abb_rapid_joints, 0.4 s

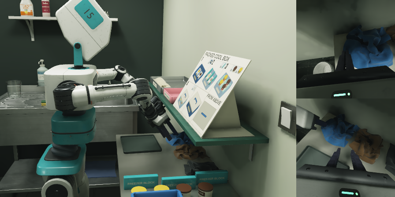R joints 95 -12 -120 76 -117 50 -97, 534 161 70, 52 23 -82, 41 -91 0, 43. L joints 90 51 -124 85 -124 32 -117, 625 360 18, 57 2 -82, 4 -100 0, 3. Torso joints 402. Base. Camera 259 -1348 673, 10 97 -24, 99 -10 1
T_ROB_R: MoveAbsJ [94.8,-11.8,-120.0,76.4,-117.2,49.6,-96.9], vmax, fine, tool0;
T_ROB_R: g_MoveTo 43.4;
T_ROB_L: MoveAbsJ [90.3,51.3,-124.3,85.0,-123.9,31.9,-117.4], vmax, fine, tool0;
T_ROB_L: g_MoveTo 3.1;
Set_torso [402.1];
Set_base [0.0,0.0,0.0];

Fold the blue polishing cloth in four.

T_ROB_R: MoveAbsJ [94.8,-11.8,-120.0,76.3,-117.1,49.6,-97.0], vmax, fine, tool0;
T_ROB_L: MoveAbsJ [90.1,51.4,-124.2,85.0,-124.3,31.7,-117.0], vmax, fine, tool0;
T_ROB_L: g_MoveTo 0.0;
Set_base [-0.1,0.0,0.0];
